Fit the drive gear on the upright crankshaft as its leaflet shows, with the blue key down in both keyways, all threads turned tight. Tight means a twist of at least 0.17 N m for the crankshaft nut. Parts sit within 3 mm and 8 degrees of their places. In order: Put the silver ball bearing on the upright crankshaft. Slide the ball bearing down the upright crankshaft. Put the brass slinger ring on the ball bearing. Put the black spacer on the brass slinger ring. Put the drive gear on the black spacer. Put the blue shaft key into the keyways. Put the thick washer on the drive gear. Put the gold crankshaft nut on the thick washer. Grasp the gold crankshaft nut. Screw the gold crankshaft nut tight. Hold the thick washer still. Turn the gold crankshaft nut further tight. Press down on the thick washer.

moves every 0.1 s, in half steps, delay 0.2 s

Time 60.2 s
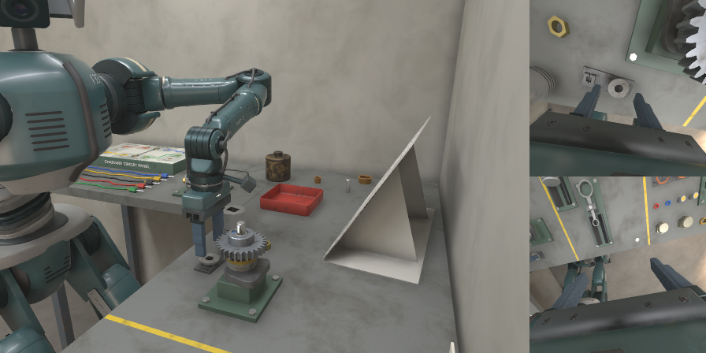C517 R427516317500600501463501407110e352475315 L473589420500600500463500407059e494515490

L499526498
L500518500
hold
hold
hold
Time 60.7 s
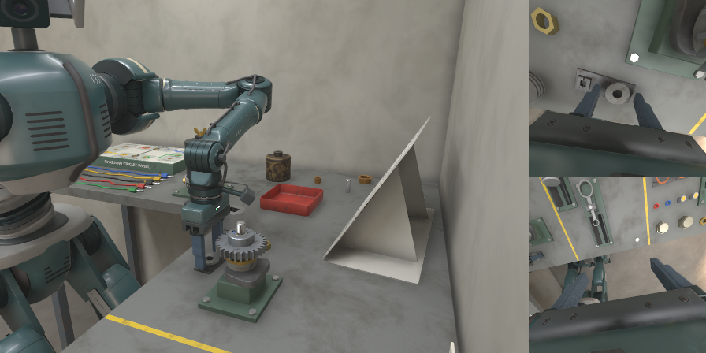C517 R427516317500600501463501407110e352475315 L473596420500600500463500407059e494519488

hold
L500500500500500500460
L500500500500500500460
L500500500500500500460
L500500500500500500460
L500500500500500500490
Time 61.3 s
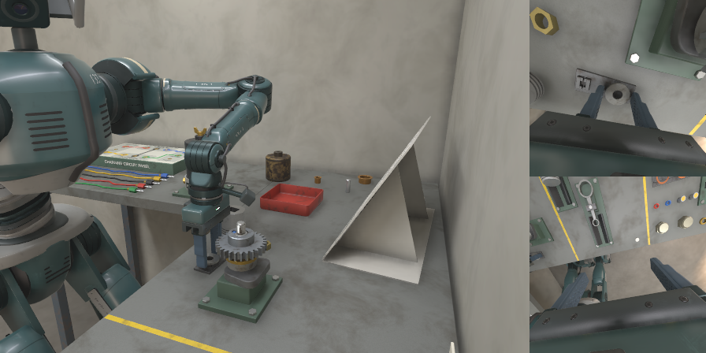C517 R427516317500600501463501407110e352475315 L472596420500600500463500407043e494519488

L500500500500500500490
L500486500500500500490e500486500
L501460498e499472504
L506432492e498458501
L512412484
L518398476
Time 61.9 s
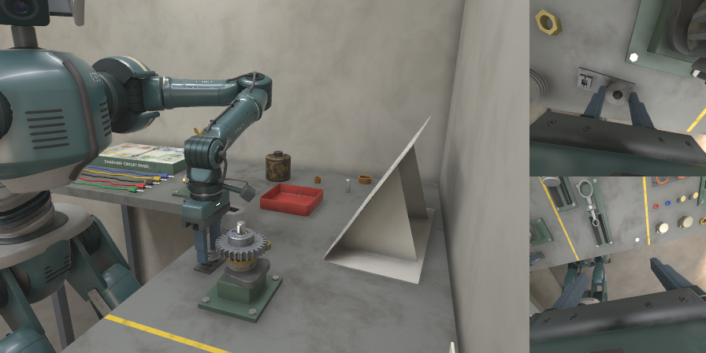C517 R427516317500600501463501407110e352475315 L473592420500600500463500407040e494516489

L519398474
L524404468
L533416457
L544442442
L554474426e496486437
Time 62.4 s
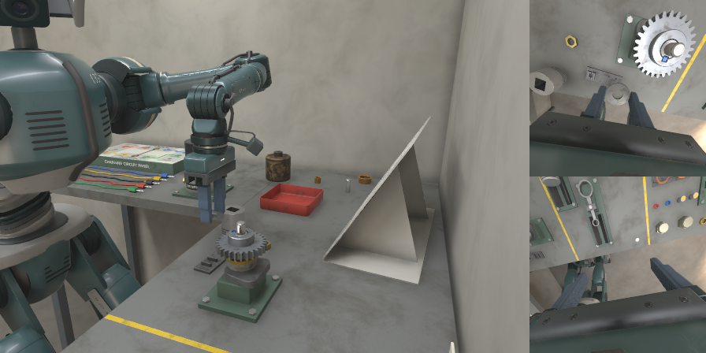C517 R427516317500600501463501407110e352475315 L477567414500600500463500407040e493504487

L554496426
L546504437
L530506460
L513506482
L503504497
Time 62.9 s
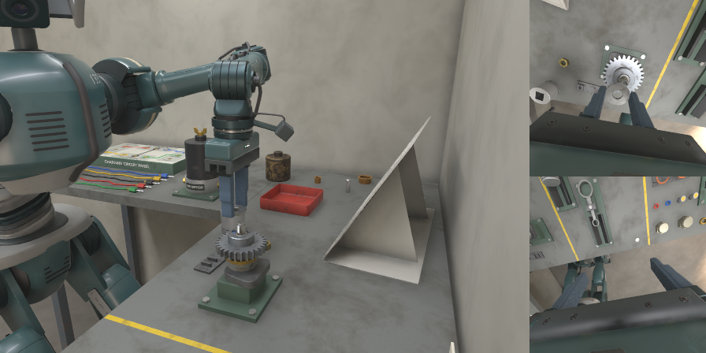C517 R427516317500600501463501407110e352475315 L489560397499600500463500407040e492502472

hold
hold
hold
L500512500
L502522499
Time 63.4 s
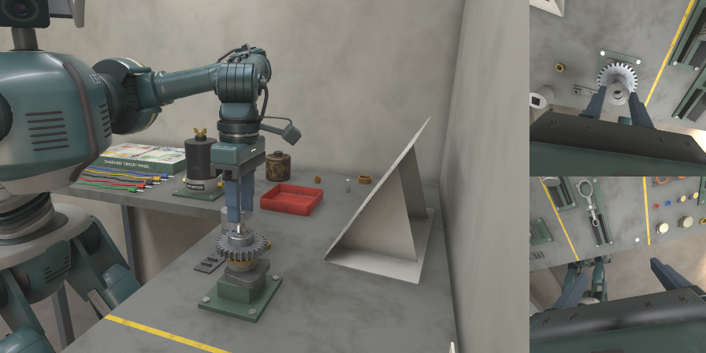C517 R427516317500600501463501407110e352475315 L491561395500600500463500407040e492502470

L502524501
L500522500
L500526500
L500528500
L500518500
